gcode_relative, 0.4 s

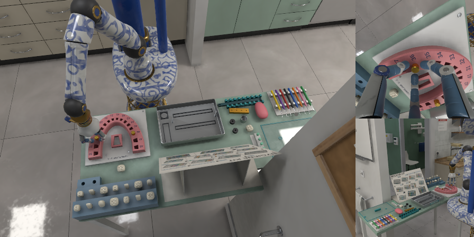R 412 -241 62, 0 0 -100, -50 87 0, 28, tips 0 -22 147, 19 11 147, -19 11 147. Base. Camera 934 15 1030, -48 11 -87, 21 98 0

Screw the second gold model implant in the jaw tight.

G91 G1 X-0.6 Y0.6 Z-0.2 A0.0 B0.0 C-2.7 S0.4
M100 (thumb) 0.0 7.2 0.0
M100 (index) -5.7 -3.2 0.1
M100 (middle) 5.8 -3.2 0.1
